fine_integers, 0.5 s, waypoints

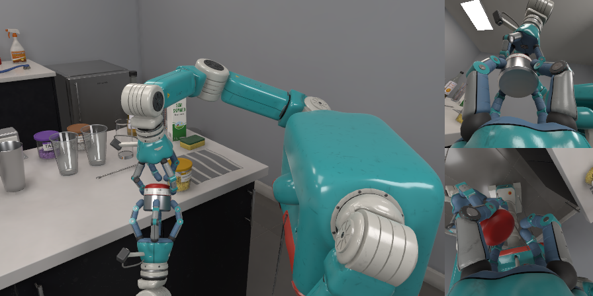R 426 -16 213, -12 -18 -98, -74 -64 20, 47, tips 0 -49 123, 12 0 116, 0 12 116, -47 0 123. L 427 37 180, 4 -55 83, -13 82 55, 55, tips 0 33 123, 35 0 123, 0 -35 123, -34 0 123. Camera 255 775 647, 3 -92 -39, -100 -5 3
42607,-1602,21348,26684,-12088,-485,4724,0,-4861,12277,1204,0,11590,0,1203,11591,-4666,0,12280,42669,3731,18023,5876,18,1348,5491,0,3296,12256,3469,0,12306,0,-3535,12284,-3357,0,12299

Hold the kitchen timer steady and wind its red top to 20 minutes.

42807,-1676,21508,26470,-12536,-679,3242,100,-2178,11779,1176,0,11574,0,1175,11574,-1231,-1000,11285,42493,3591,17966,5905,-36,1355,4023,0,2596,12055,2267,-100,11997,0,-2334,11982,-2258,-100,11999
